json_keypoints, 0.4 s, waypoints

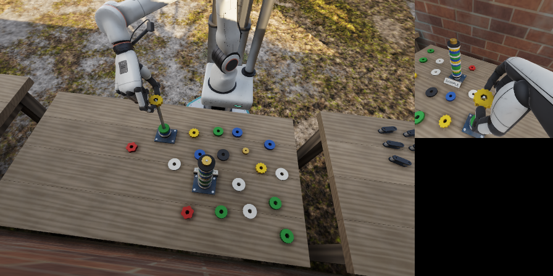R 456 -249 262, 0 43 -90, 100 1 1, 28, tips 23 33 157, 23 100 159, 9 64 89, -14 60 79, -31 59 72. Base. Camera 922 -24 853, -49 -2 -87, -11 99 4
{"arm": {"points": [456.4, -300.6, 370.1, 432.4, -249.5, 261.5, 480.1, -248.8, 261.8], "thumb": [23.2, 33.4, 157.0], "index": [22.9, 100.4, 159.3], "middle": [9.2, 64.3, 88.5], "ring": [-14.2, 60.3, 79.3], "little": [-31.3, 59.1, 72.3]}, "base": [0.0, 0.0, 0.000]}

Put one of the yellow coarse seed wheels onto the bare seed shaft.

{"arm": {"points": [456.4, -299.8, 253.3, 440.0, -249.3, 144.5, 472.6, -248.8, 144.7], "thumb": [24.0, 40.8, 155.0], "index": [23.8, 92.5, 156.8], "middle": [9.2, 64.3, 88.4], "ring": [-14.4, 60.7, 79.0], "little": [-30.2, 59.2, 72.8]}, "base": [0.1, 0.1, 0.000]}
